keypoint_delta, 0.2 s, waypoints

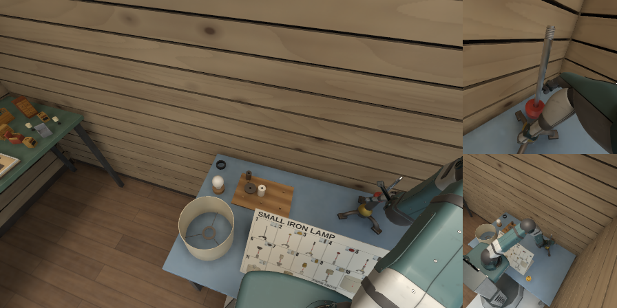R 590 772 408, -8 85 52, 99 -1 16, 96, tips 15 -10 124, 23 102 125, 6 104 125. Base. Camera 1692, 0 78 63, 100 0 0

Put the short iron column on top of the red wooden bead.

R499498498501501501501501501t500498499i501503498m500503500
